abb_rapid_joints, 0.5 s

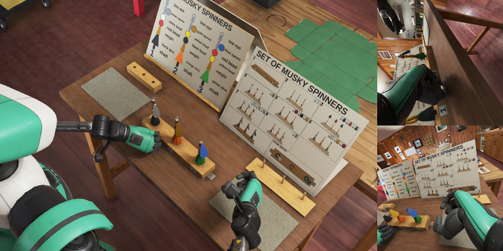R joints 67 88 -84 111 -45 16 -172, 488 -258 155, 12 81 -58, 99 -14 1, 9, tips 18 30 106, 18 64 107, 7 44 74, -10 40 66, -22 39 59. L joints 17 38 -44 117 18 -46 -35, 473 69 13, 68 16 -72, -22 98 0, 2, tips 15 -34 124, 16 -58 126, 6 -44 68, -10 -40 60, -21 -40 55. Torso joints 312. Base. Camera -10 -590 1181, 42 43 -80, 72 -69 1
T_ROB_R: MoveAbsJ [67.5,88.0,-83.8,111.5,-45.4,15.8,-171.8], vmax, fine, tool0;
T_ROB_R: g_MoveTo 9.3;
T_ROB_R: Set_thumb [17.6,29.7,105.9];
T_ROB_R: Set_index [17.6,64.3,107.3];
T_ROB_R: Set_middle [6.6,43.7,73.9];
T_ROB_R: Set_ring [-10.0,40.0,65.9];
T_ROB_R: Set_little [-21.5,39.3,59.2];
T_ROB_L: MoveAbsJ [17.3,38.0,-43.8,117.2,18.4,-45.6,-35.4], vmax, fine, tool0;
T_ROB_L: g_MoveTo 2.3;
T_ROB_L: Set_thumb [15.1,-33.6,124.2];
T_ROB_L: Set_index [15.8,-57.8,125.7];
T_ROB_L: Set_middle [6.5,-44.0,67.8];
T_ROB_L: Set_ring [-9.7,-40.4,60.2];
T_ROB_L: Set_little [-21.2,-40.1,54.5];
Set_torso [312.1];
Set_base [0.0,0.0,0.0];

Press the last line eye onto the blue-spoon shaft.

T_ROB_R: MoveAbsJ [67.5,87.9,-83.8,111.4,-45.7,15.8,-171.5], vmax, fine, tool0;
T_ROB_R: g_MoveTo 8.8;
T_ROB_R: Set_thumb [17.5,29.8,105.8];
T_ROB_R: Set_index [17.8,63.6,107.2];
T_ROB_R: Set_middle [6.2,43.8,73.7];
T_ROB_R: Set_ring [-10.0,40.0,66.0];
T_ROB_R: Set_little [-21.5,39.5,59.3];
T_ROB_L: MoveAbsJ [17.7,42.7,-45.6,119.8,24.3,-42.3,-39.4], vmax, fine, tool0;
T_ROB_L: g_MoveTo 0.0;
T_ROB_L: Set_thumb [16.0,-37.3,123.3];
T_ROB_L: Set_index [16.9,-53.3,124.6];
T_ROB_L: Set_middle [6.5,-43.9,66.7];
T_ROB_L: Set_ring [-9.8,-40.7,60.0];
T_ROB_L: Set_little [-21.0,-40.6,54.0];
Set_base [0.0,0.1,0.0];
